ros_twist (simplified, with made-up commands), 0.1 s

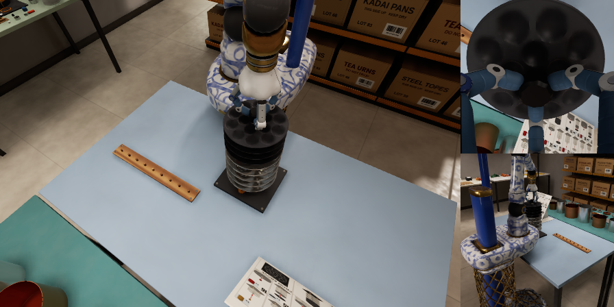R 344 208 1085, -1 0 -100, -9 100 0, 28, tips 0 -24 132, 19 9 132, -18 9 132. Base. Camera 721 378 1515, -48 -32 -82, -52 85 -3

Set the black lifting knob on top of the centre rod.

twist: {linear: {x: -0.006, y: 0.004, z: 0.000}, angular: {x: -0.07, y: 0.04, z: -1.94}}
gripper: {position: 0.013}
thumb: {thumb_x: 0.000, thumb_y: 0.000, thumb_z: 0.000}
index: {index_x: 0.000, index_y: 0.000, index_z: 0.000}
middle: {middle_x: 0.000, middle_y: 0.000, middle_z: 0.000}
cmd_vel: {linear: {x: 0.000, y: 0.000}, angular: {z: 0.00}}
